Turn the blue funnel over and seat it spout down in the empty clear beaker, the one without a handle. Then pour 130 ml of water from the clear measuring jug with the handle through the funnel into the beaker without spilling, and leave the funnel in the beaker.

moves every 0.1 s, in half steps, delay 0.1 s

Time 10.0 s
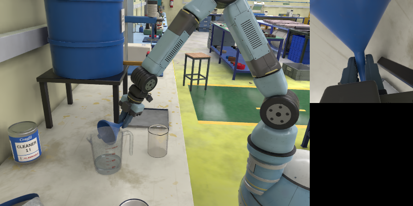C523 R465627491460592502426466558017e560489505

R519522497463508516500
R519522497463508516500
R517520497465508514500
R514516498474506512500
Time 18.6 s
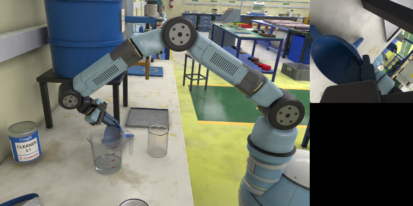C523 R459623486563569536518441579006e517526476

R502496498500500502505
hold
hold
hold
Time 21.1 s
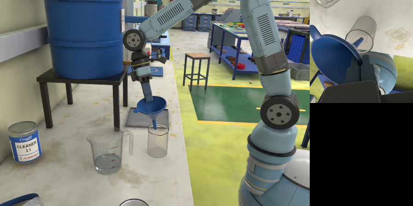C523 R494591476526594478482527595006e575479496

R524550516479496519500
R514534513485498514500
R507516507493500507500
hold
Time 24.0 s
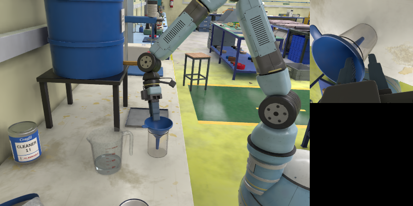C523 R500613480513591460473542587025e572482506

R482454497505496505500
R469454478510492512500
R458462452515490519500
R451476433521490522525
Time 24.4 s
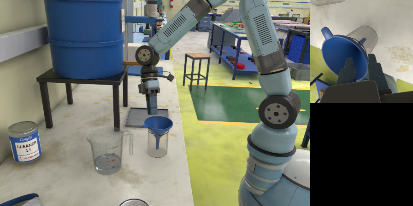C523 R496606479511592464470538587025e576480502

R447494420522490524500
R449506420522490526500
R452522425522492524500
R456530427522494524500
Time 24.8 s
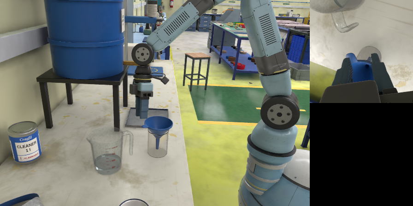C523 R487604466500597476460521589035e574479492

R467530446517496519500
R480520462512498512500
R491510484507500507500
R497502493
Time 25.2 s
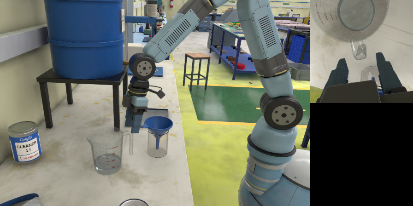C523 R478610452486599491454502589050e568481483

hold
hold
hold
R500508498
R498522498
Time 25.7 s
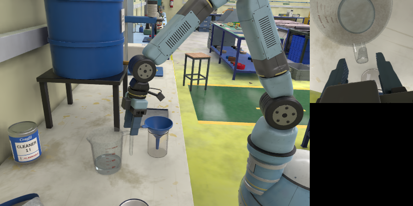C523 R478611451484598492454500589050e568481482

R494540497
R492552497
R491560494498498502500
R491558494
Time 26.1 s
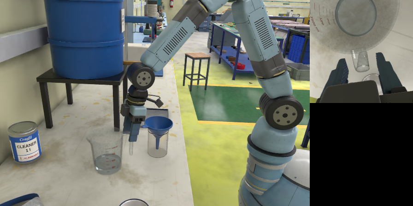C523 R476619451484598492454500589050e562484482

R492546497
R496530497
R500512498
hold
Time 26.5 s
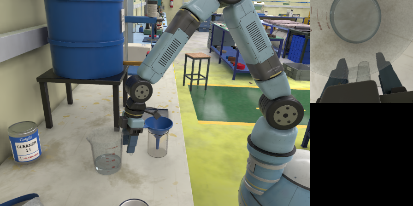C523 R475629450484598491453500589050e554488481

R500498500
R500498502500500500460
R500498500500500500460
R502496500500500500460
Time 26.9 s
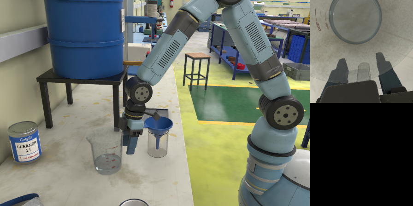C523 R475630450484598491454500589050e554489481

R502496500500500500460
R502496500500500500467
hold
hold
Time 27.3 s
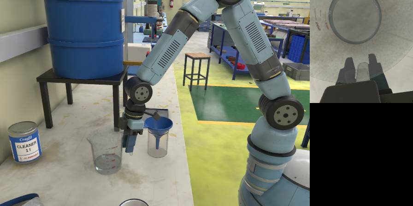C523 R475630450484598491454500589026e554489481

hold
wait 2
R502482500500502500500
R504464499500504498500
R516442493501508494500
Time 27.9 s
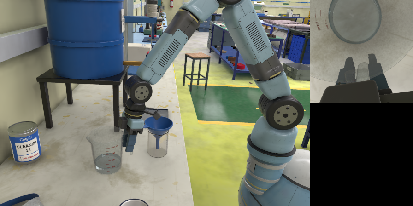C523 R475629450484598491454500589026e554488481

R531430487502514488500
R552424481505520485500e555468487
R567428475505526481500
R578432471504528478500
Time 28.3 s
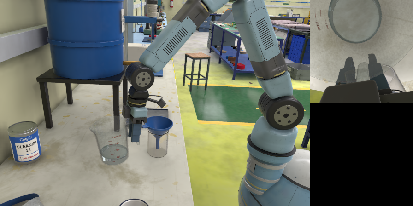C523 R483615447494600496465502594026e563483479

R581432467504528478500
R582434470504528476500
R582436474504528476500
R578442481502526476500
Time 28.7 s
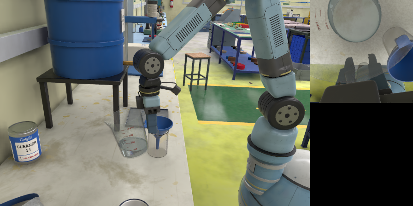C523 R499602440510599499485503599026e575478475

R579446487502526476500
R578454497500526474500
R578458505500526474500
R577466515499524473500
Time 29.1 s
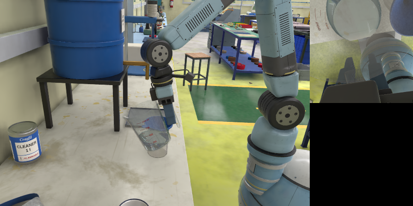C523 R515592438528596496504503600026e584474474

R577472524499522471500
R575478533497522471500
R576482542495522471500
R575488547495522471500
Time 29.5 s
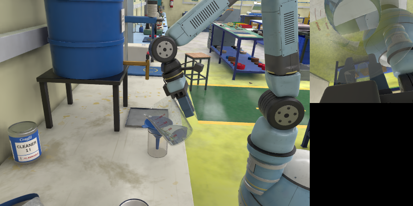C523 R531587443546588488521502598026e591472475

R569492548495520471500
R554492540496516477500
R536494529498510486500
R518496513499504494500
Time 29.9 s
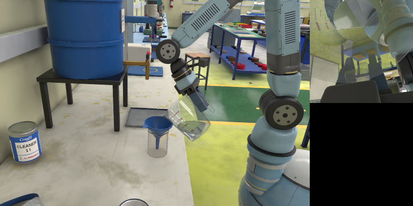C523 R544586452559577478534501594026e595471477

hold
hold
hold
R495492503497500493500
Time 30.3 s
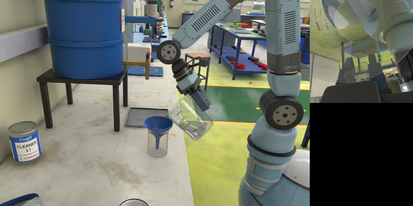C523 R545586453561576477535500594026e596471478

R491490505495500485500
R487490506493500481500
R489488504493500481500
R487486504493500483500
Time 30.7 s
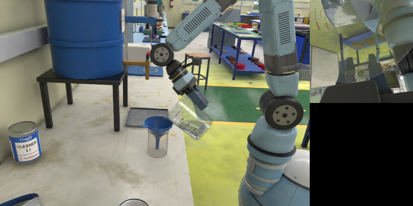C523 R543584454568568475534500594026e589473479

R487486506495500483500
R485482505495500481500
R487480506493500481500
R489482504494500487500
